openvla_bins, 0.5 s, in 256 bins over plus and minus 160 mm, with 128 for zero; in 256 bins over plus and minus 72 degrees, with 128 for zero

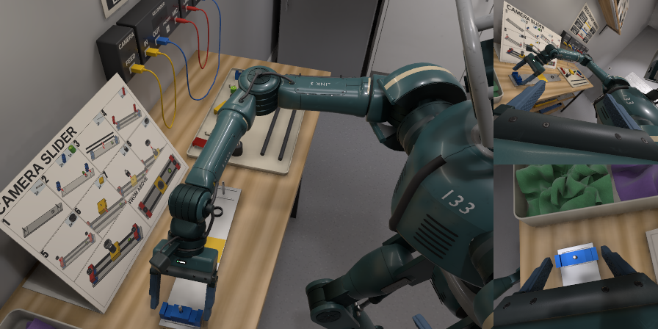R -124 267 783, -12 96 27, -98 -16 13, 92. L 147 215 470, -33 -58 75, 84 -54 -5, 110. Base. Camera 792, 0 -70 -71

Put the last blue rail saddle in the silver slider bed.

137 63 142 128 137 137 113 128 128 128 128 128 128 255 128 128 128
